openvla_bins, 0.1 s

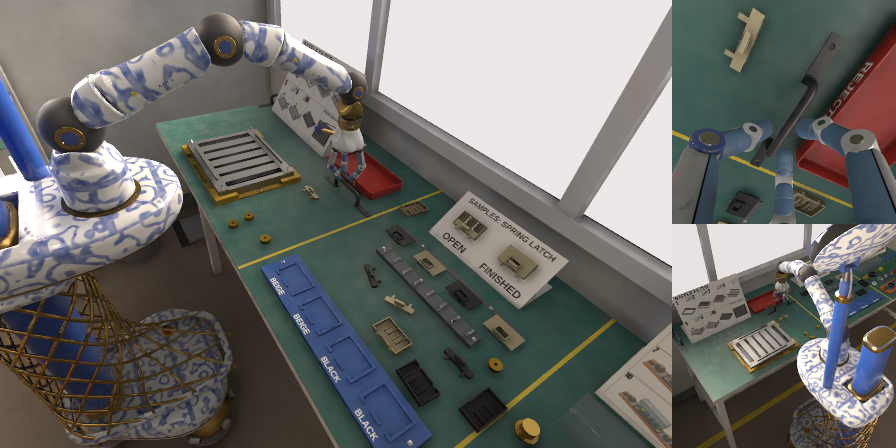R 26 -148 1089, -6 75 66, 84 -32 44, 27, tips 0 -21 147, 19 11 146, -19 11 147. Base. Camera 677, 6 -75 -66

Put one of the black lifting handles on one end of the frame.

129 129 129 128 128 128 49 128 128 128 128 128 128 128 128 128 128 128 128
